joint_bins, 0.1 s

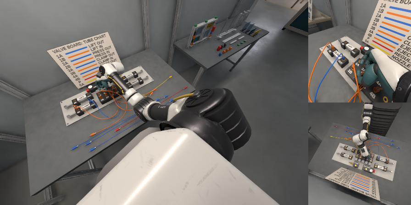R joints 34 -1 73 33 -76 -3, 601 -91 104, -15 49 -86, 97 25 -3, 10, tips 18 29 107, 18 65 108, 7 43 74, -10 41 68, -22 39 61. Torso joints 429. Base. Head -45 60. Camera 43 -48 695, 35 -35 -87, -71 -71 0

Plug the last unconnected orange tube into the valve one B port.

120 132 147 120 118 135 27 128 128 128 128 128 128 128 128 128 128 128 128 128 128 128 128 128 128 128 128 128
